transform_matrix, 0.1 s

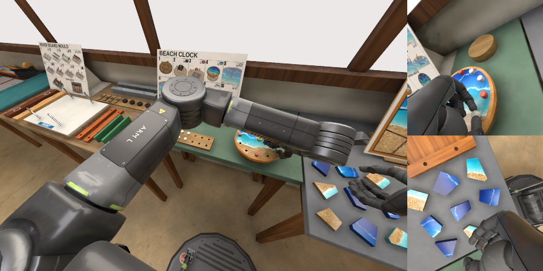R 435 -271 899, 71 34 -61, -55 -26 -79, 20, tips 15 30 125, 21 65 125, 4 65 125, -13 65 121, -27 67 109. L 501 -82 833, 4 2 -100, -89 -45 -5, 1, tips 17 -34 107, 18 -58 108, 7 -44 68, -10 -41 60, -21 -40 54. Base. Camera 159 29 1252, 59 29 -75, 37 -93 -7
right matrix: 0.433 -0.554 0.712 0.435 -0.902 -0.263 0.343 -0.271 -0.003 -0.790 -0.613 0.899; gripper: 0.020; thumb: 0.015 0.030 0.125; index: 0.021 0.065 0.125; middle: 0.004 0.065 0.125; ring: -0.013 0.065 0.121; little: -0.027 0.067 0.109
left matrix: 0.449 -0.893 0.039 0.501 -0.894 -0.448 0.023 -0.082 -0.003 -0.045 -0.999 0.833; gripper: 0.001; thumb: 0.017 -0.034 0.107; index: 0.018 -0.058 0.108; middle: 0.007 -0.044 0.068; ring: -0.010 -0.041 0.060; little: -0.021 -0.040 0.054
base: 0.000 0.000 0.000

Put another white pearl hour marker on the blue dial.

right matrix: 0.433 -0.554 0.712 0.435 -0.902 -0.264 0.343 -0.271 -0.002 -0.790 -0.613 0.899; gripper: 0.021; thumb: 0.015 0.029 0.125; middle: 0.005 0.065 0.125
left matrix: 0.448 -0.893 0.039 0.502 -0.894 -0.448 0.024 -0.082 -0.004 -0.046 -0.999 0.831; gripper: 0.000; thumb: 0.018 -0.037 0.105; index: 0.019 -0.054 0.107; middle: 0.007 -0.044 0.067
